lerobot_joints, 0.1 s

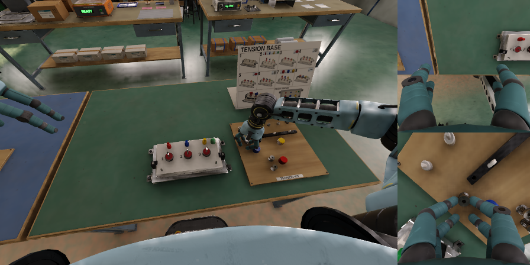R joints 86 62 -107 110 -100 71 0, 427 -261 20, 0 0 -100, -64 -77 0, 17, tips 19 -16 131, 19 17 131, -19 16 130, -19 -16 130. L joints 107 79 -77 112 -75 116 -53, 378 361 311, 0 0 -100, 0 -100 0, 112, tips 19 66 131, 19 -66 131, -19 -66 131, -19 66 131. Torso joints 685. Base. Camera 125 -9 567, 57 -8 -81, -13 -99 0
{"right_j1.pos": 85.7, "right_j2.pos": 61.5, "right_j3.pos": -107.4, "right_j4.pos": 110.2, "right_j5.pos": -99.6, "right_j6.pos": 71.1, "right_j7.pos": 0.4, "right_grip.pos": 15, "right_thumb_x.pos": 18.6, "right_thumb_y.pos": -16.3, "right_thumb_z.pos": 131.0, "right_index_x.pos": 18.6, "right_index_y.pos": 16.8, "right_index_z.pos": 131.0, "right_middle_x.pos": -18.6, "right_middle_y.pos": 16.4, "right_middle_z.pos": 130.4, "right_ring_x.pos": -18.6, "right_ring_y.pos": -16.1, "right_ring_z.pos": 130.5, "left_j1.pos": 106.7, "left_j2.pos": 79.5, "left_j3.pos": -77.1, "left_j4.pos": 112.3, "left_j5.pos": -75.0, "left_j6.pos": 115.7, "left_j7.pos": -53.4, "left_grip.pos": 100, "left_thumb_x.pos": 18.6, "left_thumb_y.pos": 66.1, "left_thumb_z.pos": 131.0, "left_index_x.pos": 18.6, "left_index_y.pos": -66.1, "left_index_z.pos": 131.0, "left_middle_x.pos": -18.6, "left_middle_y.pos": -66.1, "left_middle_z.pos": 131.0, "left_ring_x.pos": -18.6, "left_ring_y.pos": 66.1, "left_ring_z.pos": 131.0, "t1.pos": 685.1, "forward.pos": 0.0, "left.pos": 0.0, "turn_left.pos": 0.0}

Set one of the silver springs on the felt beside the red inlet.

{"right_j1.pos": 86.6, "right_j2.pos": 62.0, "right_j3.pos": -106.8, "right_j4.pos": 111.1, "right_j5.pos": -98.9, "right_j6.pos": 72.4, "right_j7.pos": 0.4, "right_grip.pos": 0, "right_thumb_x.pos": 18.6, "right_thumb_y.pos": -10.6, "right_thumb_z.pos": 128.3, "right_index_x.pos": 18.6, "right_index_y.pos": 7.9, "right_index_z.pos": 127.2, "right_middle_x.pos": -18.6, "right_middle_y.pos": 8.8, "right_middle_z.pos": 127.6, "right_ring_x.pos": -18.6, "right_ring_y.pos": -7.5, "right_ring_z.pos": 127.7, "left_j1.pos": 106.7, "left_j2.pos": 79.5, "left_j3.pos": -77.1, "left_j4.pos": 112.3, "left_j5.pos": -75.0, "left_j6.pos": 115.7, "left_j7.pos": -53.4, "left_grip.pos": 100, "left_thumb_x.pos": 18.6, "left_thumb_y.pos": 66.1, "left_thumb_z.pos": 131.0, "left_index_x.pos": 18.6, "left_index_y.pos": -66.1, "left_index_z.pos": 131.0, "left_middle_x.pos": -18.6, "left_middle_y.pos": -66.1, "left_middle_z.pos": 131.0, "left_ring_x.pos": -18.6, "left_ring_y.pos": 66.2, "left_ring_z.pos": 131.0, "t1.pos": 685.1, "forward.pos": -0.1, "left.pos": -0.2, "turn_left.pos": 0.0}
